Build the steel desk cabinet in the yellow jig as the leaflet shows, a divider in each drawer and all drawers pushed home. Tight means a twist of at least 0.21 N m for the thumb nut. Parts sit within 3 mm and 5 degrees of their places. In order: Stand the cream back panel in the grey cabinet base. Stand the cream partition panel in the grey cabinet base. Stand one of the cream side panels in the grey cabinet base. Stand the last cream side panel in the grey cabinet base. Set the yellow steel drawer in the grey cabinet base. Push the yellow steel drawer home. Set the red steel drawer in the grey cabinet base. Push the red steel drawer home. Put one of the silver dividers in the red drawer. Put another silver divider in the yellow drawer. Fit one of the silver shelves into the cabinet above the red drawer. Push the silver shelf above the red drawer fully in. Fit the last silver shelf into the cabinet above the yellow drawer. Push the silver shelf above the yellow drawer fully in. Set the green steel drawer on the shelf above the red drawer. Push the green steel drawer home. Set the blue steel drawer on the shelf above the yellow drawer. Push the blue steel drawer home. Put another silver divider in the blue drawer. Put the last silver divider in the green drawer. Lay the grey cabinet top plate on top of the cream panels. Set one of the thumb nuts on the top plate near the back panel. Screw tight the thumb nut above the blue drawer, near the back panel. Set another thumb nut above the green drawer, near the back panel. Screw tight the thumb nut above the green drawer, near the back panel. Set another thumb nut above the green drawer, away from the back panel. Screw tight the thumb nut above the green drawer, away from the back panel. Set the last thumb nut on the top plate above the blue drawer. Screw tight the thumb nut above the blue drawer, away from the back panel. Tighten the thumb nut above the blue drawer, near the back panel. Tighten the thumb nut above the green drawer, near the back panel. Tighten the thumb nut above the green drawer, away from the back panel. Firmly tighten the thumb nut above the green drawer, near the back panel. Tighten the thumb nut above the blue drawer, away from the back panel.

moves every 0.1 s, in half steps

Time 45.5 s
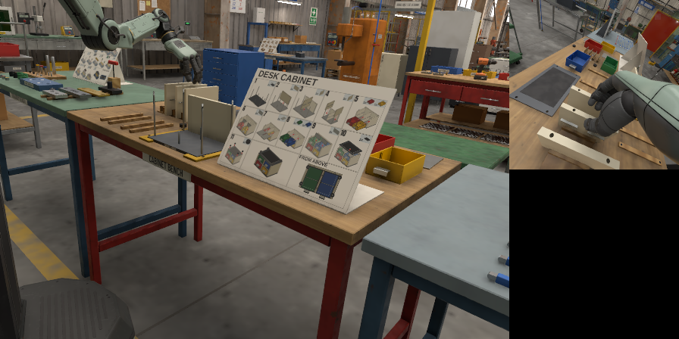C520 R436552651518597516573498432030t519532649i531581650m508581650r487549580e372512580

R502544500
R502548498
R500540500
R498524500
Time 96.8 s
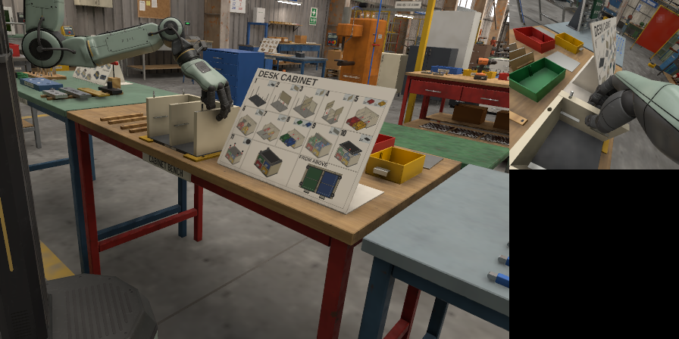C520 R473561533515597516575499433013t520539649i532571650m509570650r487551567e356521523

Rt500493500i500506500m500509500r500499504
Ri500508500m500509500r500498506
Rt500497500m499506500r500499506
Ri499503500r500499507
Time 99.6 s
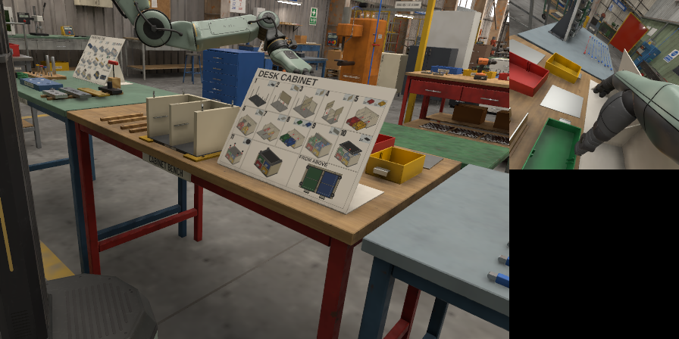C520 R535552539510599494557490418115t519487647i531625649m508626650r487548580e425504541

hold
hold
hold
hold
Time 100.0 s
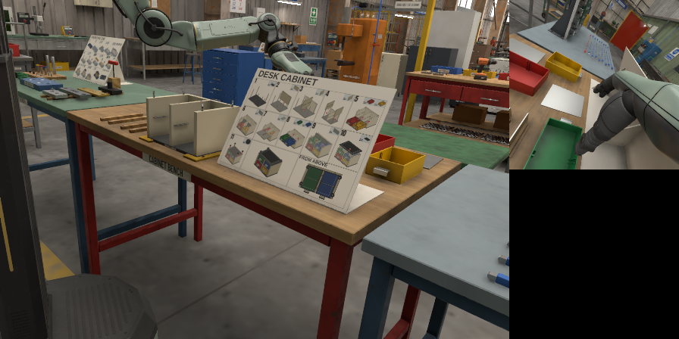C520 R534553539511599495557490418115t519487647i531625649m508626650r487548580e425504541

hold
hold
Ri499500500m499500500r500498509
Ri497500500m498500500r499503534
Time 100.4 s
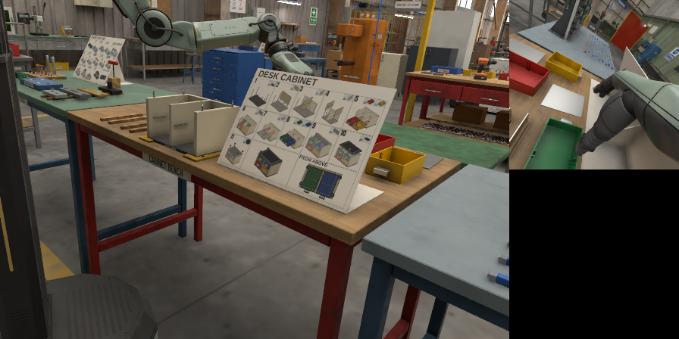C520 R535553539511599495557490418115t519487647i531625649m508626650r487547582e425504541

Ri497500500m497500500r497539560
Rr496571553
Rr499565526
Rr501533504
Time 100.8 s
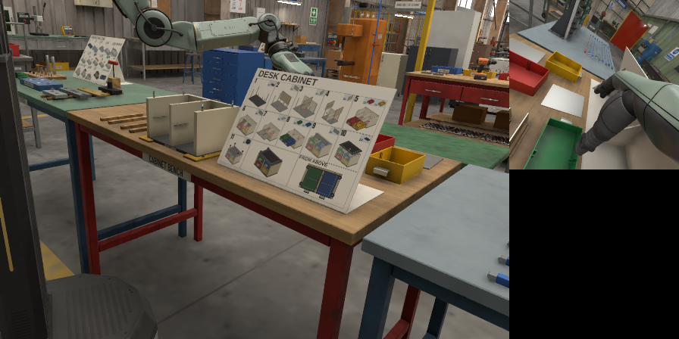C520 R535553539511599495557490418115t519487647i528625649m505626650r483611648e425504541

Rr501516498
hold
B504500500
B513500500
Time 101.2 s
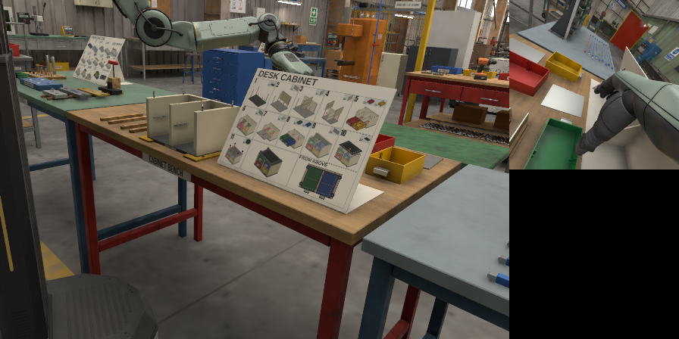C520 R535553539511599495557490418115t519487647i528625649m505626650r484626646e425504541

B524500500
B534500500
B542500499
B549500499
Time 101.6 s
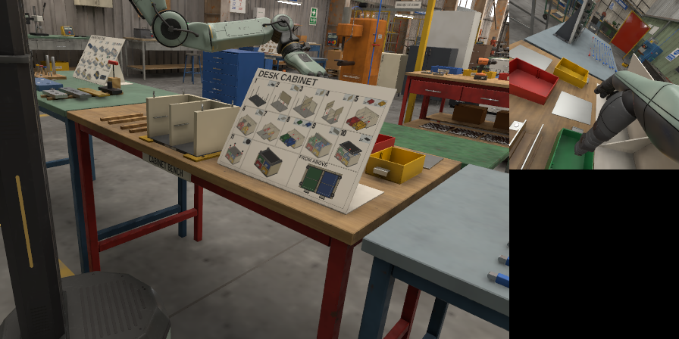C520 R548553545511599495557490418115t519487647i528625649m505626650r484626646e438504548

B554500499
B556500500
B555500500
B553500500
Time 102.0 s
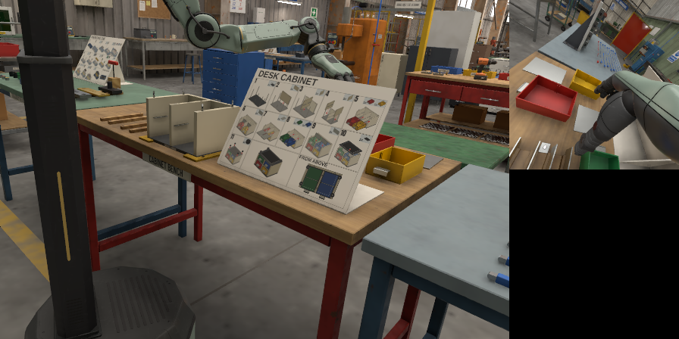C520 R570553556511599495556490418115t519487647i528625649m505626650r484626646e460504558

B548500499
B541500499
B532500500
B522500500
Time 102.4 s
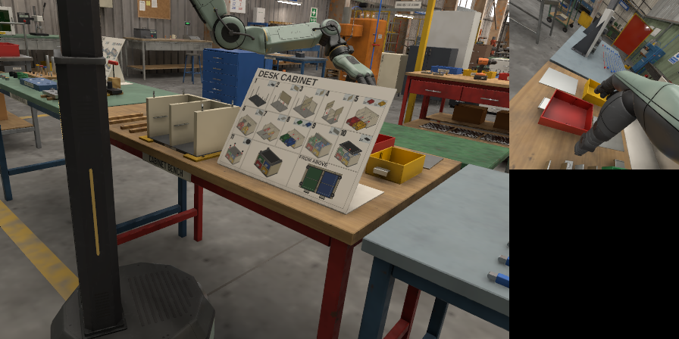C520 R587553564510599495556490418115t519487647i528625649m505626650r484626646e477504567

B510500500
hold
hold
R506500466502496502500 B500500500
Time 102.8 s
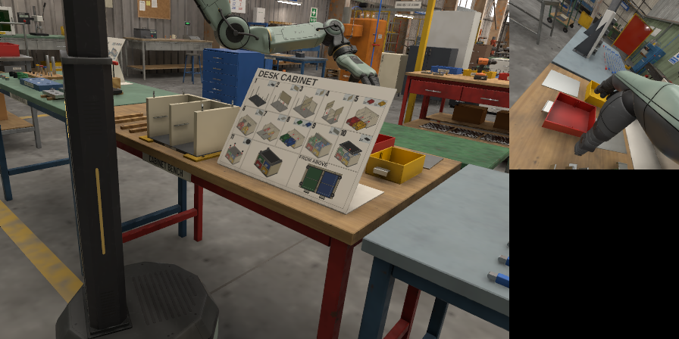C520 R588553565511599495556490418115t519487647i528625649m505626650r484626646e479504568

R518506433505494503500
R527510407505492503500
R528510391507490503500
R524508383507490503500
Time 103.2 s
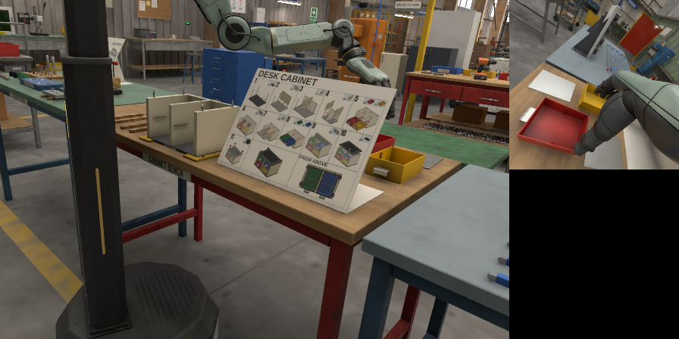C520 R593555547508600500562495421115t519487647i528625649m505626650r484626646e481504559

R522506384507488503500
R522508386506488501500
R520514384506488497500
R513522389505488495500
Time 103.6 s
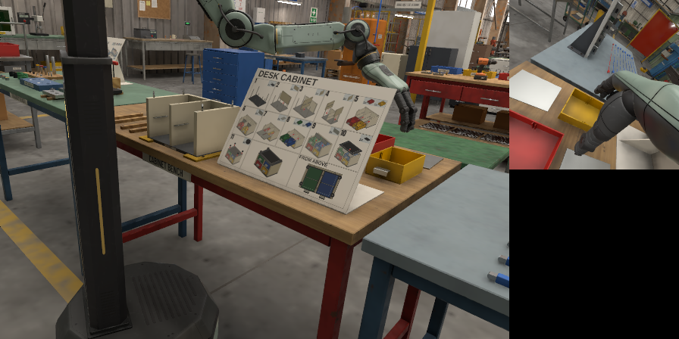C520 R598557521506600506569500427115t519487647i528625649m505626650r484626646e485501546

R507532401505488493500
R502542436503492493500
R499546472
R499532494
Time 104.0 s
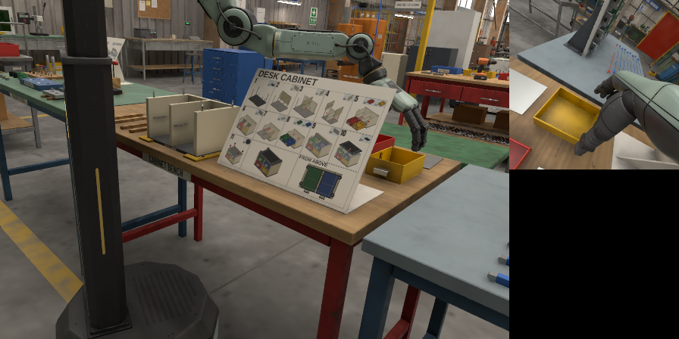C520 R599566506509599509573500432115t519487647i528625649m505626650r484627646e485500538

hold
hold
R500500500
hold
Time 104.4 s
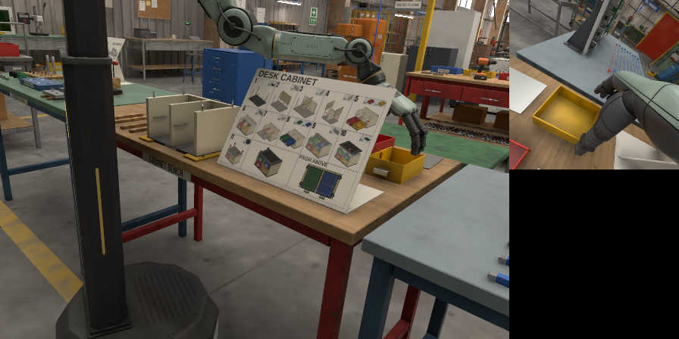C520 R599567506509599508573499432115t519487647i528625649m505626650r484627646e485500538

hold
hold
hold
R500520500
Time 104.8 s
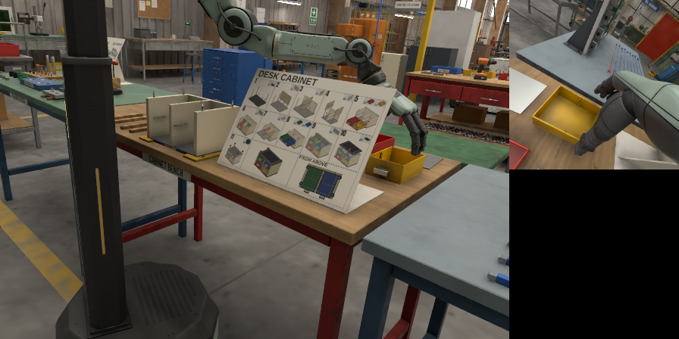C520 R599567506509599508573499432115t519487647i528625649m505626650r484627646e485500538

R500540498
R500546498
R500546500
R500542500
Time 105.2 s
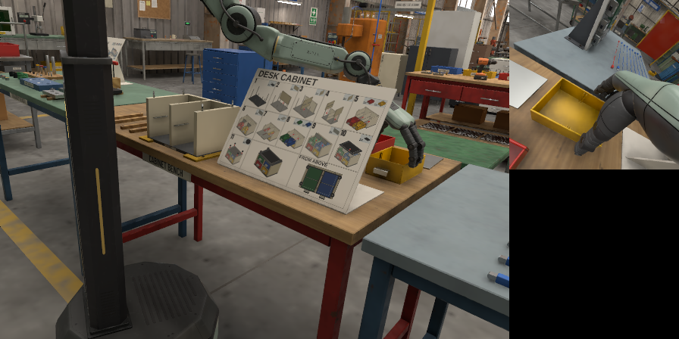C520 R599577506509599508573499432115t519487647i528625649m505626650r484627646e488497537

R500532502
R498518500
hold
hold
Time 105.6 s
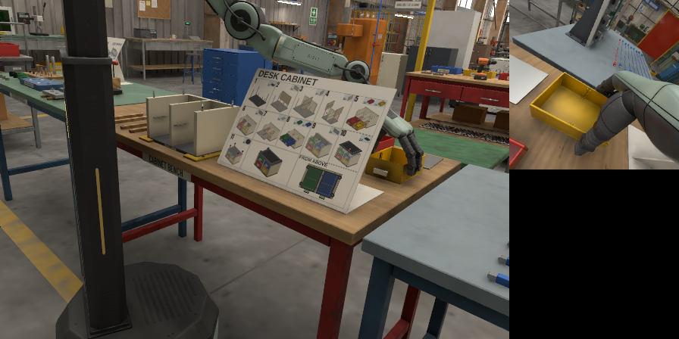C520 R599582506509599508573499432115t519487647i528626649m505626650r484627646e490496537

Rt500507501m500498500r500498500
Rt500510501m500495500r500495500
Rm500495500
Rt500506500m500495500r500497499
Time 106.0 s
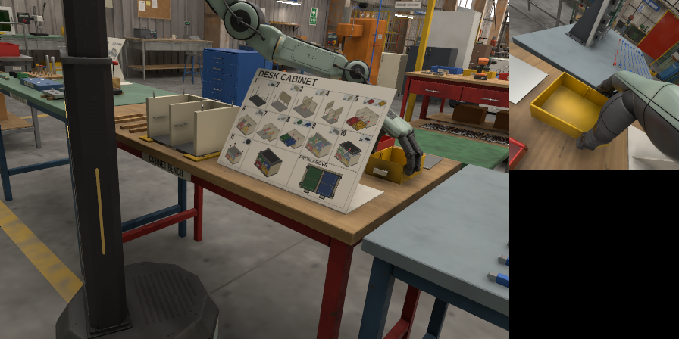C520 R599582506509599508573499432109t520496648i528626649m505621650r484622646e490496537

Rt500501500m500495500r500496500
R500500500m500495500r500496500
Rt500510501i500495501m500498500
Rt501528501i499486504m500494501
Rt501544498i499479505m500489501r500495501
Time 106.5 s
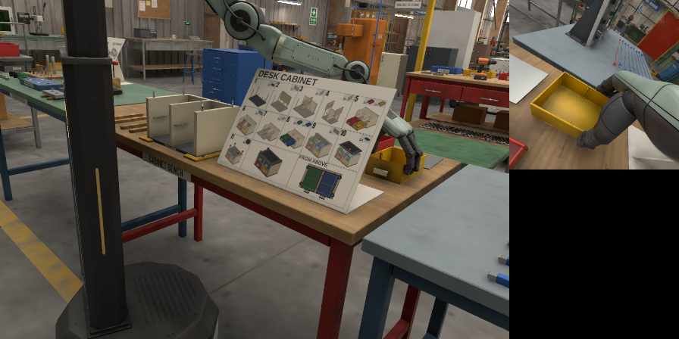C520 R599582506509599508573499432104t520499648i527624649m505619650r484619645e490496537

Rt502548496i499477504m500486500r500493501
Ri499474505m500485500
hold
Rt502548495i500477504
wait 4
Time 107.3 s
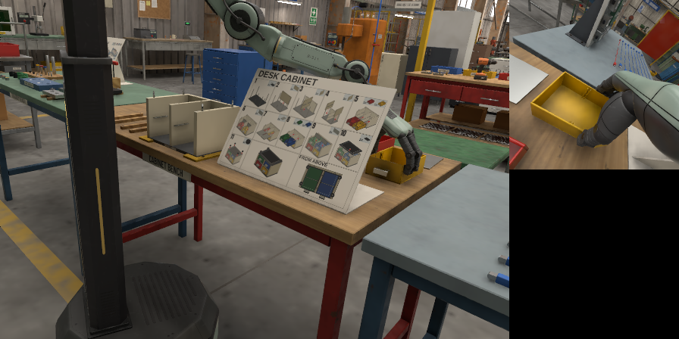C520 R599582506510599508573499432102t520499649i527622650m505618650r484618646e490496537

R502502500
Rt500547495
hold
hold
R500474500
